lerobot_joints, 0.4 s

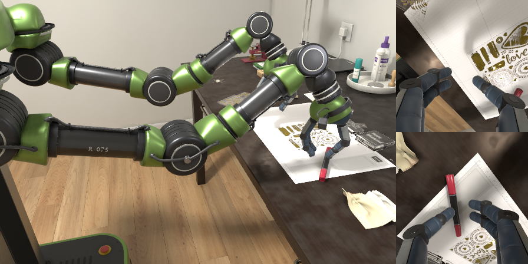R joints -4 66 59 156 94 35, 794 -214 812, -2 4 -100, -77 64 4, 24, tips 0 -21 145, 12 20 147, -12 20 146. L joints -14 70 56 18 -92 164, 765 10 849, -9 -5 -99, 79 -61 -4, 35, tips 0 27 145, 12 -25 146, -12 -25 146. Torso joints 254. Camera 354 -815 1252, 18 86 -48, 97 -22 -4
{"right_j1.pos": -3.7, "right_j2.pos": 66.0, "right_j3.pos": 58.8, "right_j4.pos": 155.9, "right_j5.pos": 94.3, "right_j6.pos": 35.2, "right_grip.pos": 19, "right_thumb_x.pos": 0.0, "right_thumb_y.pos": -21.1, "right_thumb_z.pos": 145.3, "right_index_x.pos": 11.5, "right_index_y.pos": 19.6, "right_index_z.pos": 146.6, "right_middle_x.pos": -11.5, "right_middle_y.pos": 19.6, "right_middle_z.pos": 146.5, "left_j1.pos": -13.6, "left_j2.pos": 70.4, "left_j3.pos": 55.8, "left_j4.pos": 18.5, "left_j5.pos": -92.3, "left_j6.pos": 164.3, "left_grip.pos": 28, "left_thumb_x.pos": 0.0, "left_thumb_y.pos": 26.5, "left_thumb_z.pos": 145.3, "left_index_x.pos": 11.5, "left_index_y.pos": -25.5, "left_index_z.pos": 146.1, "left_middle_x.pos": -11.5, "left_middle_y.pos": -25.5, "left_middle_z.pos": 146.1, "t1.pos": 253.5}

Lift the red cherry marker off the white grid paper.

{"right_j1.pos": -2.5, "right_j2.pos": 65.0, "right_j3.pos": 56.0, "right_j4.pos": 156.3, "right_j5.pos": 90.5, "right_j6.pos": 35.5, "right_grip.pos": 19, "right_thumb_x.pos": 0.0, "right_thumb_y.pos": -20.8, "right_thumb_z.pos": 145.7, "right_index_x.pos": 11.5, "right_index_y.pos": 19.2, "right_index_z.pos": 146.6, "right_middle_x.pos": -11.5, "right_middle_y.pos": 20.0, "right_middle_z.pos": 146.4, "left_j1.pos": -13.6, "left_j2.pos": 70.4, "left_j3.pos": 55.8, "left_j4.pos": 18.5, "left_j5.pos": -92.3, "left_j6.pos": 164.3, "left_grip.pos": 28, "left_thumb_x.pos": 0.0, "left_thumb_y.pos": 26.8, "left_thumb_z.pos": 145.4, "left_index_x.pos": 11.5, "left_index_y.pos": -25.8, "left_index_z.pos": 146.2, "left_middle_x.pos": -11.5, "left_middle_y.pos": -25.8, "left_middle_z.pos": 146.2, "t1.pos": 253.5}
